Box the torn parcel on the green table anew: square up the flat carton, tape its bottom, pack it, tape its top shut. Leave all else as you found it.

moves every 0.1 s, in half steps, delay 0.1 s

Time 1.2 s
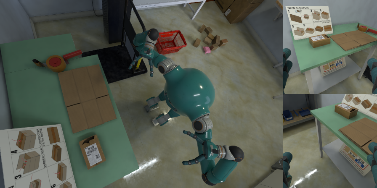C567 R534688355478550416402492521126t500425646i512574647m488574647e532723439 L589670241405530512512500599126t500575645i512426647m488426647e652716195

hold
E494510
E479535
E460566
E446589
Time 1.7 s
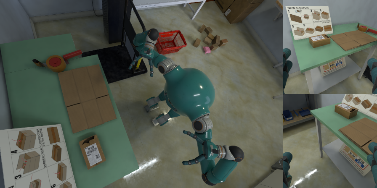C567 R534688355478550416402492521126t500425646i512574647m488574647e532723439 L589670241405530512512500599126t500575645i512426647m488426647e652716195

E445591
E458571
hold
hold
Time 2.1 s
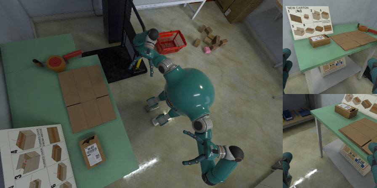C567 R534688355478550416402492521126t500425646i512574647m488574647e532723439 L589670241405530512512500599126t500575645i512426647m488426647e652716195

hold
hold
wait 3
R500498500 L500498500
R500490500e508488507 L502490501e502490501
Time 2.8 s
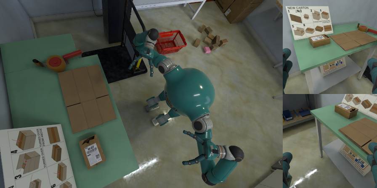C567 R534688355478550416402492521126t500425646i512574647m488574647e532722439 L589670241405530512512500599126t500575645i512426647m488426647e652716195

R502480501e514476512 L502480501e503480502
R502470501e515468513 L502470501e505472503
R502462501e515460511 L500462500e505464503
R500452500499500502500e514450512 L500452500e507456504
